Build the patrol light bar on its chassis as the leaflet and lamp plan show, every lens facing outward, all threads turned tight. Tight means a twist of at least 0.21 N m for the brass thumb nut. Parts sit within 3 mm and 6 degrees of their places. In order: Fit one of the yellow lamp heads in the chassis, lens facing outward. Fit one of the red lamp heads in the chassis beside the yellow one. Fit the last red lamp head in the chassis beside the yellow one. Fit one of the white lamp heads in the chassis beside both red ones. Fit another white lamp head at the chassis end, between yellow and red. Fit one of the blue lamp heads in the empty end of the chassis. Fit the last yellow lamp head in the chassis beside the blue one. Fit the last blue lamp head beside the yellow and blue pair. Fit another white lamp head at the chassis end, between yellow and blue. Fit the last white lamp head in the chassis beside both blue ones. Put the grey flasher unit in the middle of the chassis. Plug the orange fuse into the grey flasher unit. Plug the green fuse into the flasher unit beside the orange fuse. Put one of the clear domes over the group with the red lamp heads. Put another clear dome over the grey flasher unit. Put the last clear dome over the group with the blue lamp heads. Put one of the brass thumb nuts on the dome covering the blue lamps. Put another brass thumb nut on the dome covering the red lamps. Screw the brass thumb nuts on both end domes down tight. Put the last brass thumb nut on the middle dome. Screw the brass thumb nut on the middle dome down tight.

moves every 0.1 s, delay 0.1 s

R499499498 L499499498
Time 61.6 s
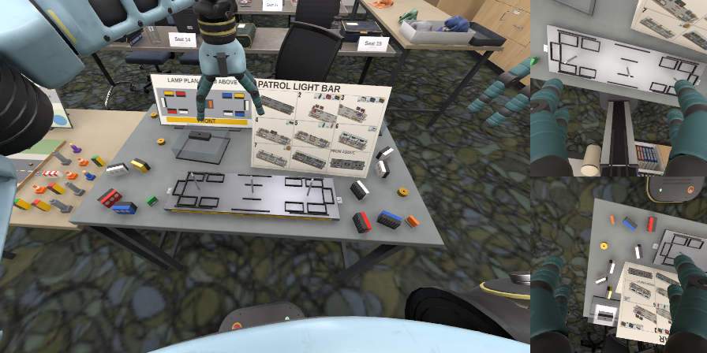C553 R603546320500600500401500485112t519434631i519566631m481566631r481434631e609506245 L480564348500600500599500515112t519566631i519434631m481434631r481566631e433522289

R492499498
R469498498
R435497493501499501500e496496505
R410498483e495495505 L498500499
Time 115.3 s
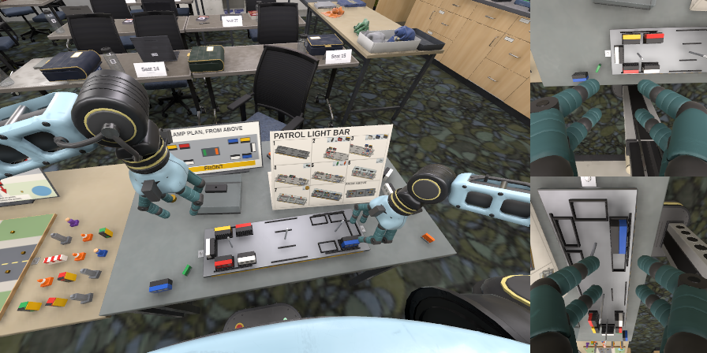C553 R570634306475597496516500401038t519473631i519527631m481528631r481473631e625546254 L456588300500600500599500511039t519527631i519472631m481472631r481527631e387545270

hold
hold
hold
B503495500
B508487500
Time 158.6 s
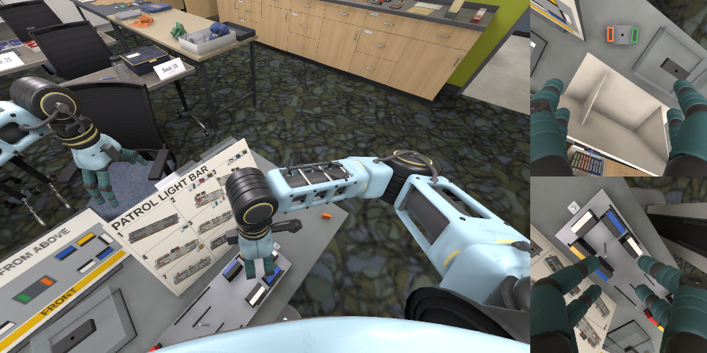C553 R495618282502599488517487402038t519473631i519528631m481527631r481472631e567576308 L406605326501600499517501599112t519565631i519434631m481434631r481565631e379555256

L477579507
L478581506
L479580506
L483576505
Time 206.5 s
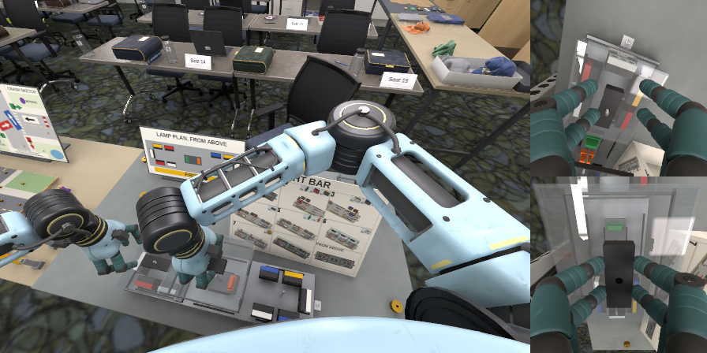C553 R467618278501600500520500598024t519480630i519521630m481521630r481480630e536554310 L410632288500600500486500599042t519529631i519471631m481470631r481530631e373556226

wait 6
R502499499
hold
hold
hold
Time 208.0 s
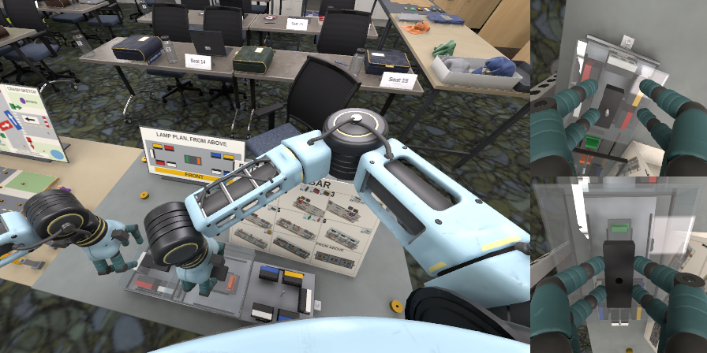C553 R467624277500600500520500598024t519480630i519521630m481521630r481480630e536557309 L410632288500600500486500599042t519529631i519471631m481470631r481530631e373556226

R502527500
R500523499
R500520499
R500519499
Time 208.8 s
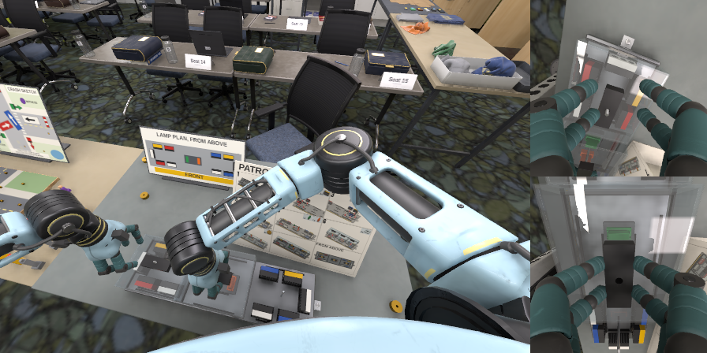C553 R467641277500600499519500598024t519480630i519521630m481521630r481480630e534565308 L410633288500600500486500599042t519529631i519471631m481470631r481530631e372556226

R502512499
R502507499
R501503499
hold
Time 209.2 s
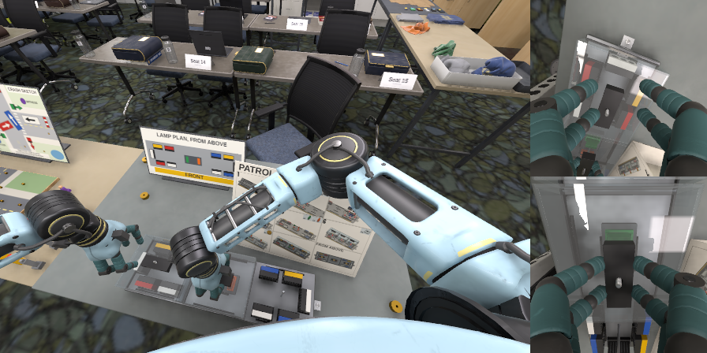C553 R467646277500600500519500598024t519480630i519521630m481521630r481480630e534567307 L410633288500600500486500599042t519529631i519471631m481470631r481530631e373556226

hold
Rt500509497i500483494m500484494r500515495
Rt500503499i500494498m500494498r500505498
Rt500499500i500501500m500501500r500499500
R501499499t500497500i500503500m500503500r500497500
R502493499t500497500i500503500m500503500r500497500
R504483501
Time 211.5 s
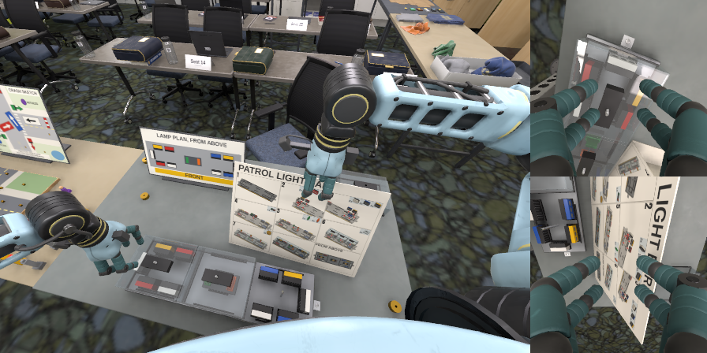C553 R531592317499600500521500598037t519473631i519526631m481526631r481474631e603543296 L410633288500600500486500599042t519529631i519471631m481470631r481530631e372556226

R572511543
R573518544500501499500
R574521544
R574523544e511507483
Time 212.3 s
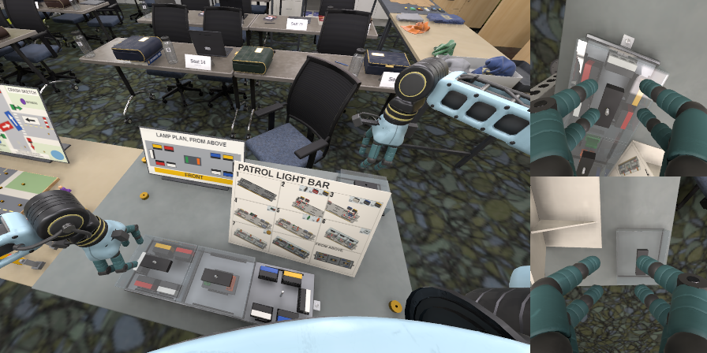C553 R576603346498600499523501597037t519473631i519526631m481526631r481474631e616548280 L410632288500600500486500599042t519529631i519471631m481470631r481530631e372556226

R541564524
R533573519
R526575514
R522570511
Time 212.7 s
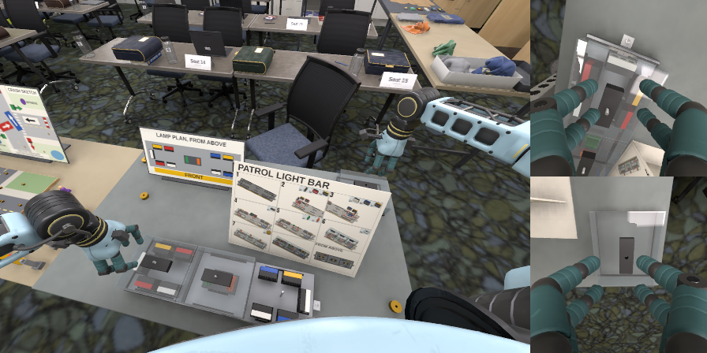C553 R590624355499600499523502597037t519473631i519526631m481526631r481474631e614552283 L410633288500600500486500599042t519529631i519471631m481470631r481530631e372556226

R517556508502501499500
R512540505
R507523502
R504510500501500499500
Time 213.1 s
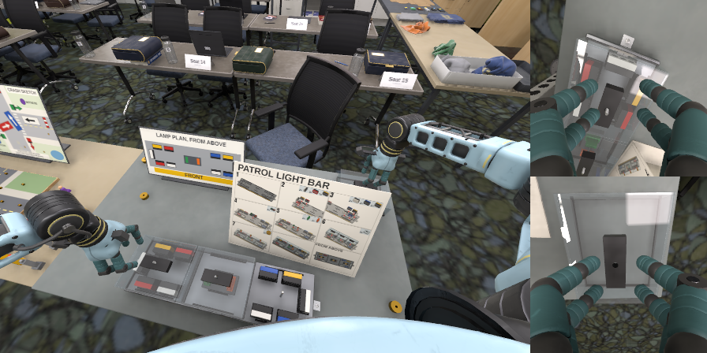C553 R595642358499600499524501597037t519473631i519526631m481526631r481474631e610559287 L410633288500600500486500599042t519529631i519471631m481470631r481530631e372555225

hold
hold
R500500499
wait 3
R499499499
hold
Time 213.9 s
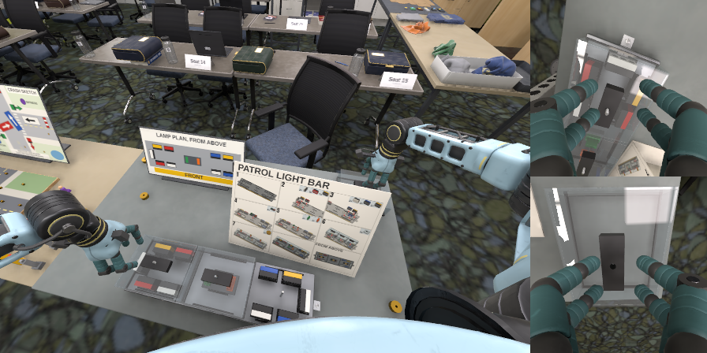C553 R596644358500600500524500597037t519473631i519526631m481526631r481474631e610560288 L410633288500600500486500599042t519529631i519471631m481470631r481530631e372556226

hold
R498502497t500497500i500503500m500503500r500496500
R498506495
R498513494r500497500
R499519494
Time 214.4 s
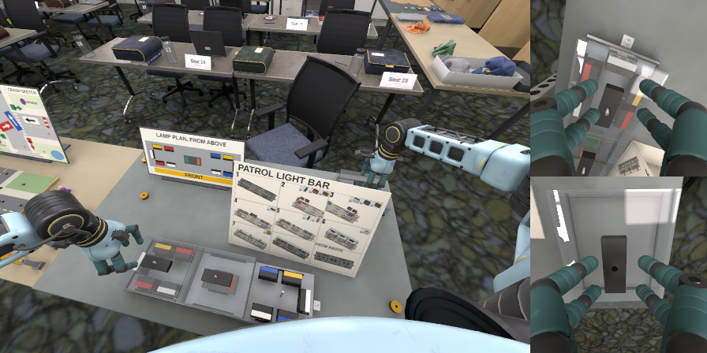C553 R595645357500600500524500597041t519471631i519528631m481528631r481471631e610560288 L410633288500600500486500599042t519529631i519471631m481470631r481530631e372556226

R499519496
R500516498e495503505
hold
R500504499
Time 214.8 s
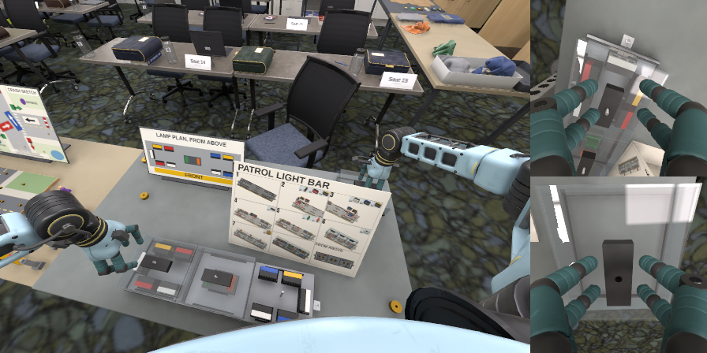C553 R595651356500600500524500597042t519471631i519529631m481529631r481471631e609562289 L410633288500600500486500599042t519529631i519471631m481470631r481530631e372555226

hold
hold
hold
R500499499t500506500i500494500m500494500r500506500
Rt500512500i500488500m500488500r500512500
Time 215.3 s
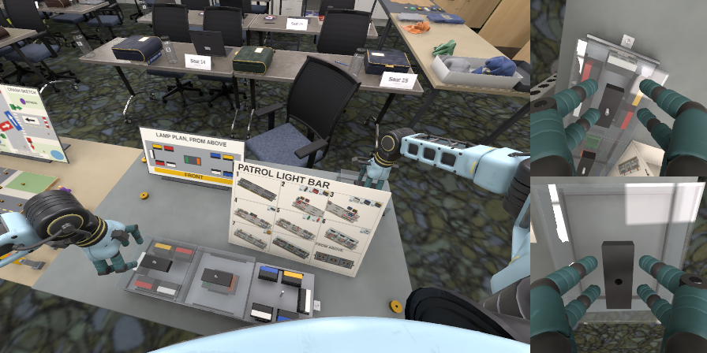C553 R595651356500600500524500597042t519471631i519529631m481529631r481471631e608561289 L410632288500600500486500599042t519529631i519471631m481470631r481530631e372555226

Rt500509500i500492500m500491500r500509500
Rt500504499i500493498m500492498r500507498
Rt500508497i500485495m500486495r500514495
Rt500514494i500477490m500477490r500522491
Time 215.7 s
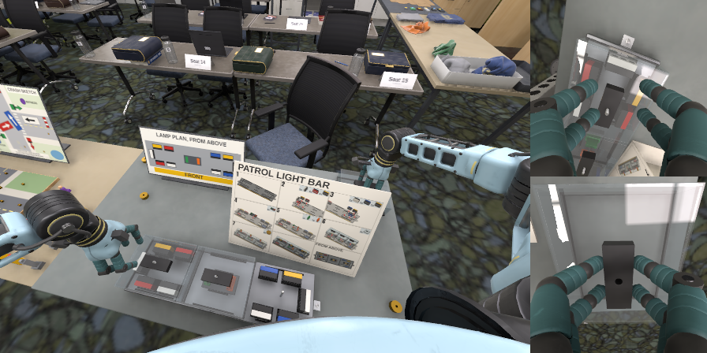C553 R595651356500600500524500597027t519478631i519521631m481521631r481479631e608561289 L410632288500600500486500599042t519529631i519471631m481470631r481530631e372555226

Rr500522491
Rt500514495
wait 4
R500498499
hold
hold
R500490499
R500480499
R499466499
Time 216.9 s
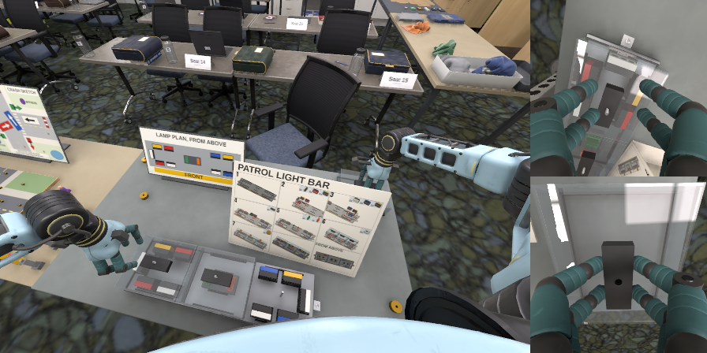C553 R595651356500600500524500597024t519480630i519520630m481520630r481480630e608561289 L410632288500600500486500599042t519529631i519471631m481470631r481530631e372555225

R499457498
R499457498
R500464499
R500477499
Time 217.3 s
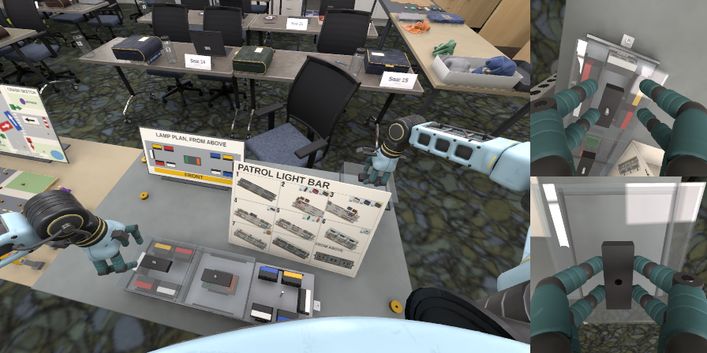C553 R595639356500600500524500597024t519480630i519520630m481520630r481480630e612557286 L410632288500600500486500599042t519529631i519471631m481470631r481530631e372555225

hold
hold
hold
hold
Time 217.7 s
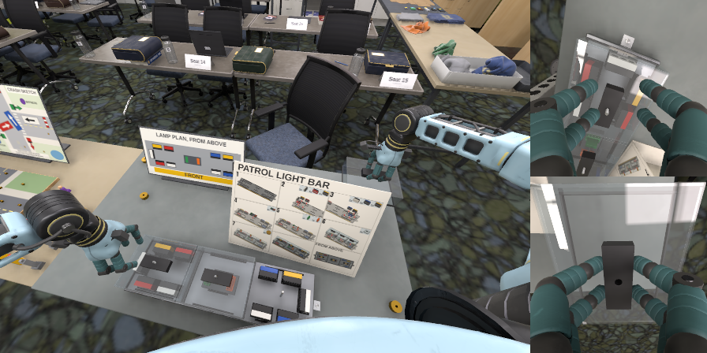C553 R595634356500600500524500597024t519480630i519520630m481520630r481480630e612556285 L410632288500600500486500599042t519529631i519471631m481470631r481530631e372555226

hold
B500502495
B499507487
B498512477
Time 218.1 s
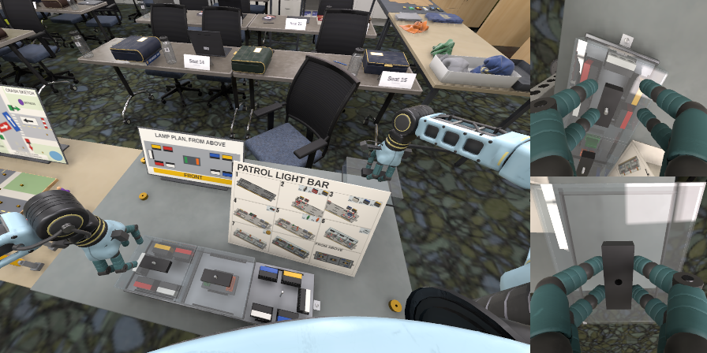C553 R595634356500600500524500597024t519480630i519520630m481520630r481480630e612556285 L410632288500600500486500599042t519529631i519471631m481470631r481530631e372555225

B497517468
B497521459
B496525451
B496529444
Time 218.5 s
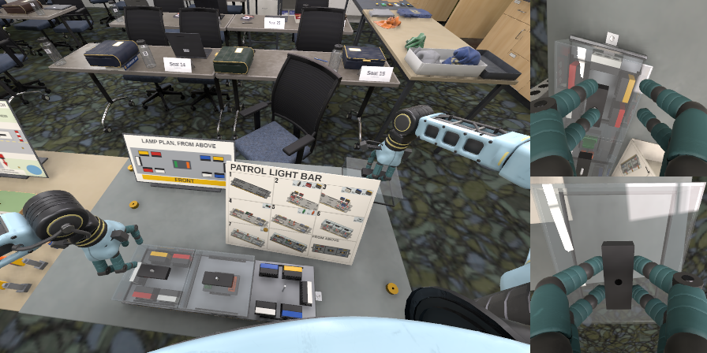C553 R595634356500600500524500597024t519480630i519520630m481520630r481480630e612556287 L410632288500600500486500599042t519529631i519471631m481470631r481530631e373555223

R499499499 B496532438
B496535432
B495538426
B495540423
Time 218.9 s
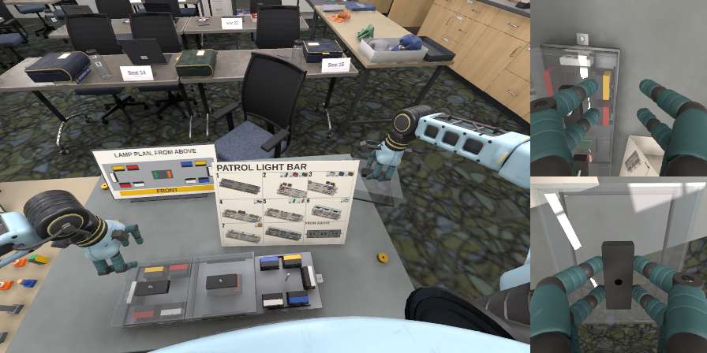C553 R595634356500600500524500597024t519480630i519520630m481520630r481480630e612556289 L410632288500600500486500599042t519529631i519471631m481470631r481530631e373555223

B495541421
B496541419
B496541418
B495541419
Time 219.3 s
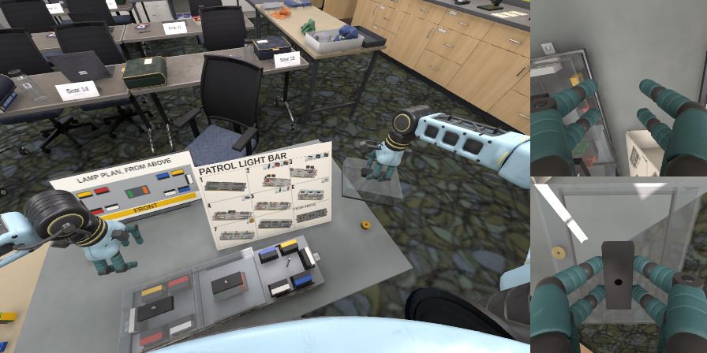C553 R595634357500600500524500597024t519480630i519520630m481520630r481480630e612556290 L410632289500600500486500599042t519529631i519471631m481470631r481530631e374556223

B495541422
B495539425
B496536429
B496534434
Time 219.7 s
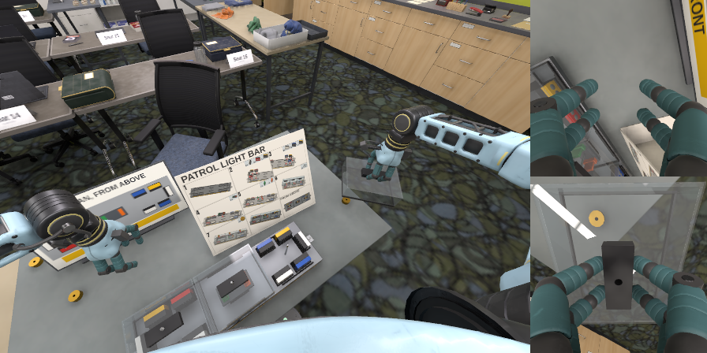C553 R595634356500600500524500597024t519480630i519520630m481520630r481480630e612556289 L410632288500600500486500599042t519529631i519471631m481470631r481530631e374556223

B496531440
B496527447
B497523455
B497519463
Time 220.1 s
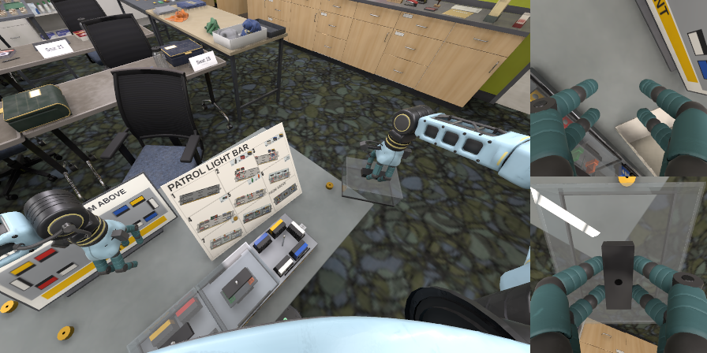C553 R595634356500600500524500597024t519480630i519520630m481520630r481480630e613556287 L410632288500600500486500599042t519529631i519471631m481470631r481530631e373556224

B498514472
B498509482
B499504492
hold
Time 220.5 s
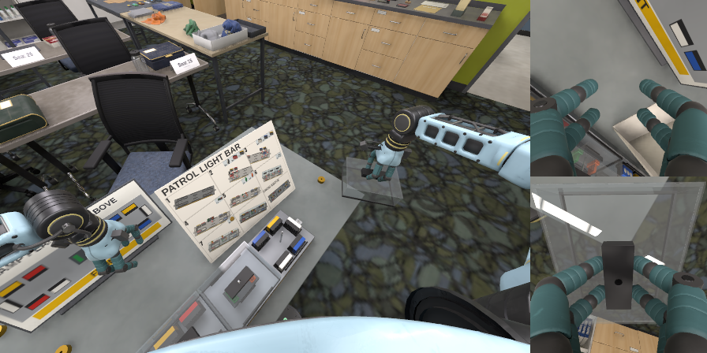C553 R595634356500600500524500597024t519480630i519520630m481520630r481480630e613556285 L410632288500600500486500599042t519529631i519471631m481470631r481530631e372555225

hold
hold
hold
hold
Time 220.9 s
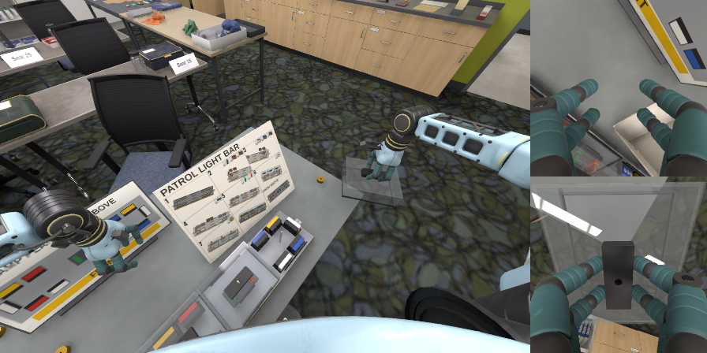C553 R595634356500600500524500597024t519480630i519520630m481520630r481480630e612556285 L410632288500600500486500599042t519529631i519471631m481470631r481530631e371555225

R494493495500498500500 L494503492500498500500t500508500i500492501m500492501r500508500
R488488491500495500500 L488508483500496500500t500514500i500486501m500486501r500514500
R475480484500491500500 L478516468500492500500i500487500m500487500
R462474476500486500500 L467523454500489500500
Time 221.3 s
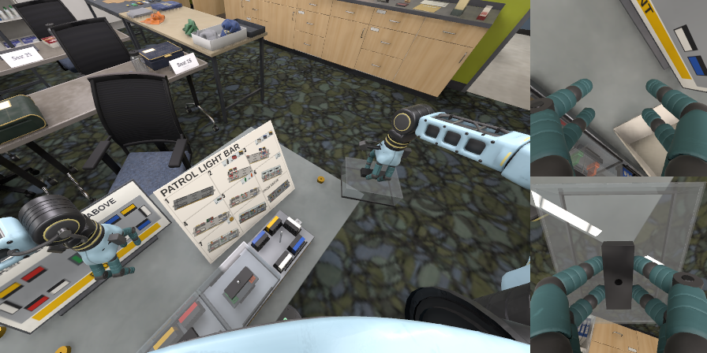C553 R592632355500600500521500598024t519480630i519520630m481520630r481480630e613555284 L408634285500600499483501599060t519539632i519462632m481462632r481538632e372554223

R448472468500481500500 L458529442500486500500
R438471462500477500500 L452533434501484500500
R432474458500475500500 L450534431500483500500
R430477457499474500500 L450534431500483500500
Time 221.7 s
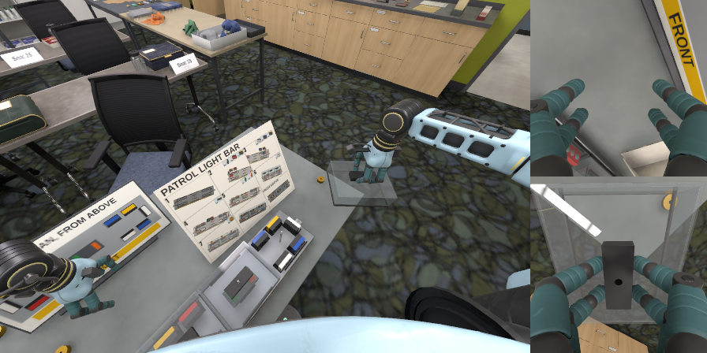C553 R576623345501600501499499600024t519480630i519520630m481520630r481480630e615553281 L394644267501600500468500595070t519543631i519457631m481456631r481543631e374544211

R429481457499474501500e491494514 L453532434500483500500e509480483
R429486457499473501500e486494521 L456530439500485501500e506489489
R428492456499473500500e480496527 L465523451500488501500e504495492
R428498455499472500500e473498533 L475517464500492501500
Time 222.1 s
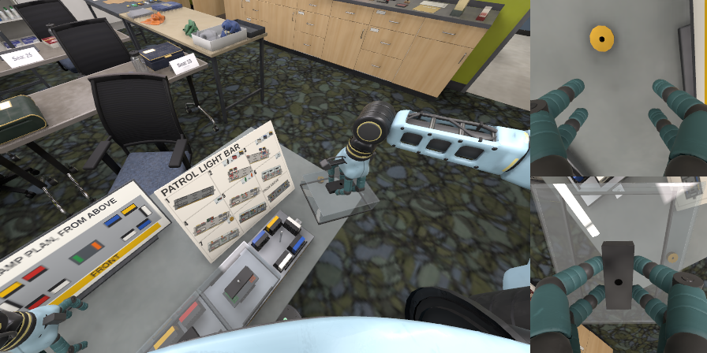C553 R552617332500600501470499595024t519480630i519520630m481520630r481480630e613552284 L379655246501600500451500587070t519543631i519457631m481456631r481543631e377536205

R428502454499472500500 L486509479500495501500
R429504455499473501500
R433506457499475501500
R439507461499477501500
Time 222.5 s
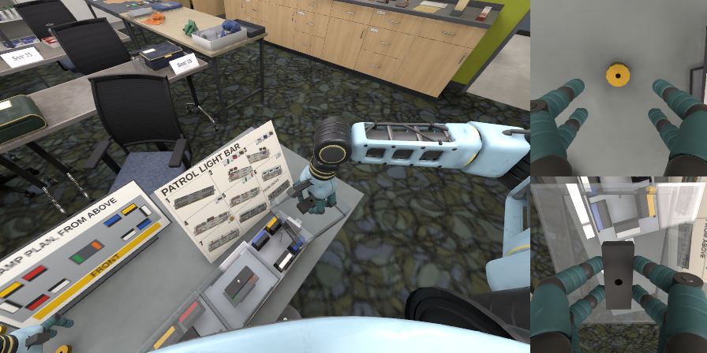C553 R529618318501600501442500581024t519480630i519520630m481520630r481480630e603552296 L374658240500600500446500584070t519543631i519457631m481456631r481543631e378536204

R453507469499482501500
R467506478500487501500 L501499499
R482504487
hold
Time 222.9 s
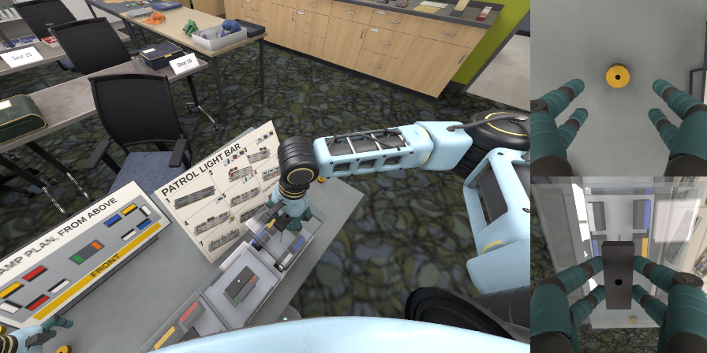C553 R514620308501600501427500568024t519480630i519520630m481520630r481480630e590554305 L374659239500600500446500584070t519543631i519457631m481456631r481543631e378536204

hold
hold
hold
hold
hold
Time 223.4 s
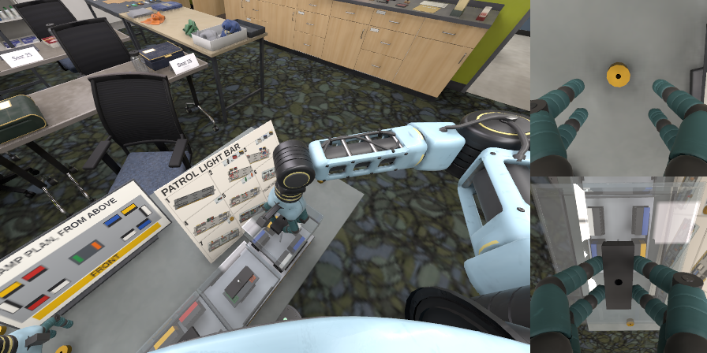C553 R512621307500600501426500567024t519480630i519520630m481520630r481480630e587555306 L374658239500600500446500584070t519543631i519457631m481456631r481543631e378536204

hold
R502500499 L502500500
hold
hold
L501499499
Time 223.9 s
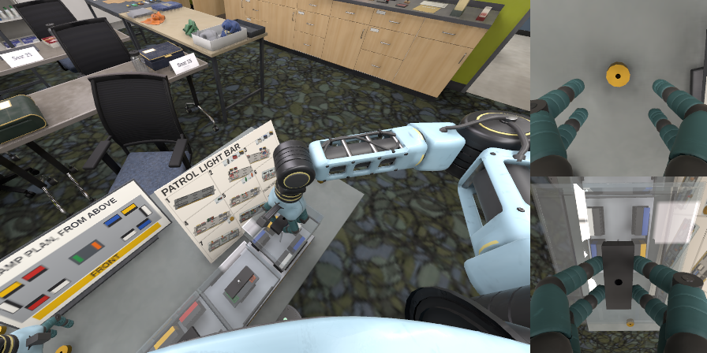C553 R512621307500600501426500567024t519480630i519520630m481520630r481480630e588555306 L374659240500600500446500584070t519543631i519457631m481456631r481543631e378536204

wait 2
R502505500
R503513501499499501500e502503499
R504523501e500507499
R504529501
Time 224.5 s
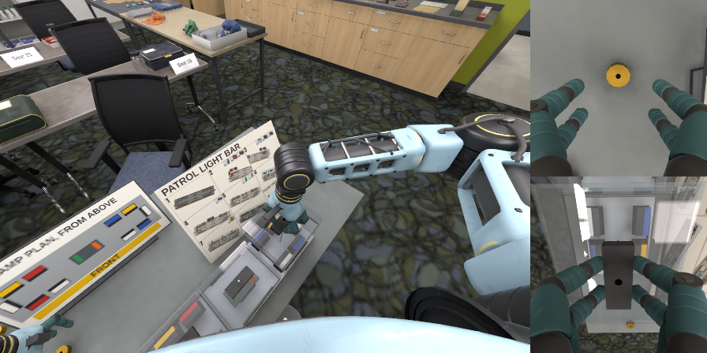C553 R512624308500600500426500567024t519480630i519520630m481520630r481480630e588555306 L374659240500600500446500584070t519543631i519457631m481456631r481543631e378536204

R503530500
R501527499
R500523497
R499519497
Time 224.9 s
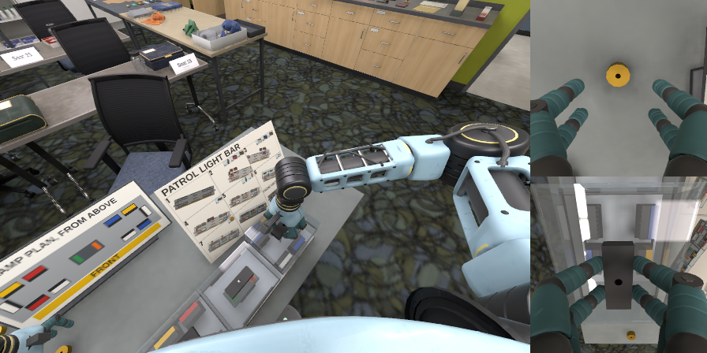C553 R513634308500600499425500567024t519480630i519520630m481520630r481480630e587559306 L374659240500600500446500584070t519543631i519457631m481456631r481543631e378536204

R500518497
R501518498
R501519499
R501519499
